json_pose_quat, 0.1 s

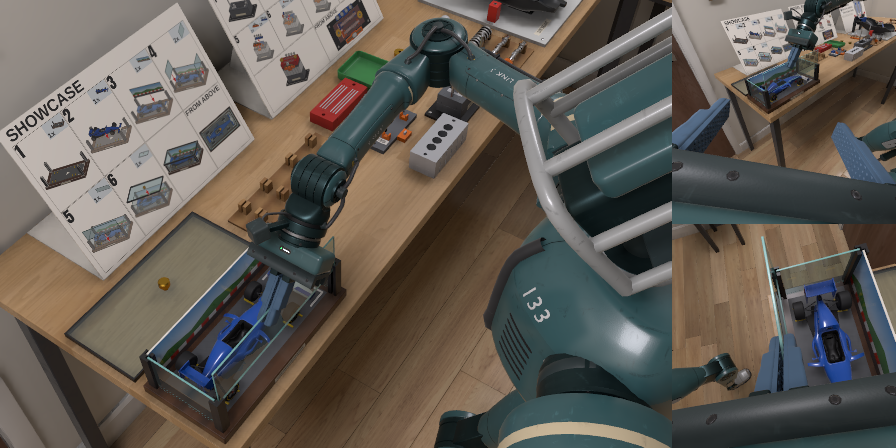R 460 -25 154, 22 59 -78, 94 -35 0, 2. L 266 365 282, 47 -84 -26, -87 -40 -30, 110. Base. Camera 207 585 1109, 16 -63 -76, -97 -23 -1
{"right": {"position": [0.460, -0.025, 0.154], "rotation": [0.190, -0.775, -0.537, -0.273], "gripper": 0.002}, "left": {"position": [0.266, 0.365, 0.282], "rotation": [0.223, 0.613, -0.502, 0.568], "gripper": 0.110}, "base": [0.000, 0.000, 0.000]}

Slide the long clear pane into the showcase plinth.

{"right": {"position": [0.461, -0.024, 0.127], "rotation": [0.190, -0.776, -0.536, -0.273], "gripper": 0.000}}
